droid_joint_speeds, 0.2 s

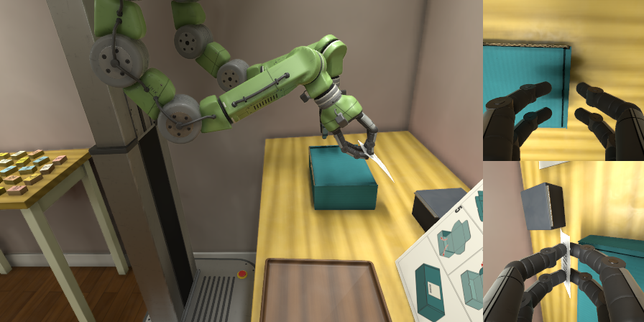R joints -14 -18 39 90 141 93 -13, 557 -127 188, 58 -5 -82, -82 2 -58, 0, tips 18 -3 145, 18 10 148, -18 9 146, -18 -3 143. L joints -10 -1 36 73 129 135 49, 504 127 135, 2 0 -100, 2 100 1, 30, tips 18 23 147, 18 -23 146, -18 -23 146, -18 23 146. Torso joints 811. Base. Camera 366 -829 521, -15 88 -44, 99 12 -10

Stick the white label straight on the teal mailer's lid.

[-0.62, -0.50, -0.13, 0.52, -0.36, -0.27, 0.88, 1.00, 0.000, 0.000, 0.000, 0.000, 0.000, 0.000, 0.000, 0.000, 0.000, 0.000, 0.000, 0.000, -0.12, 0.59, -0.28, -0.47, 0.10, -0.17, 0.23, 0.77, 0.000, 0.000, 0.000, 0.000, 0.000, 0.000, 0.000, 0.000, 0.000, 0.000, 0.000, 0.000, 0.000, 0.000, 0.000, 0.00]
